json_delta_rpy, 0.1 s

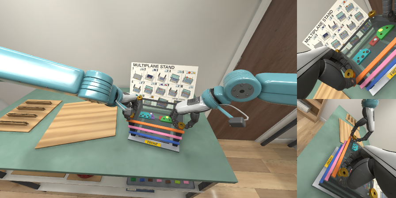R 430 -107 170, 0 0 -100, 29 96 0, 22, tips 16 28 124, 24 65 125, 6 66 125. L 469 105 170, -1 1 -100, -96 29 1, 23, tips 16 -27 125, 23 -65 125, 7 -66 125. Base. Head 4 39. Camera 171 6 506, 77 6 -63, 7 -100 0

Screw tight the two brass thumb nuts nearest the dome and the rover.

{"right": {"position": {"x": -0.5, "y": 0.0, "z": 0.0}, "rotation": {"roll": -0.3, "pitch": 0.1, "yaw": -7.7}, "grip": 0.08}, "left": {"position": {"x": -0.2, "y": -0.4, "z": 0.0}, "rotation": {"roll": 0.2, "pitch": 0.1, "yaw": -7.7}, "grip": 0.08}}
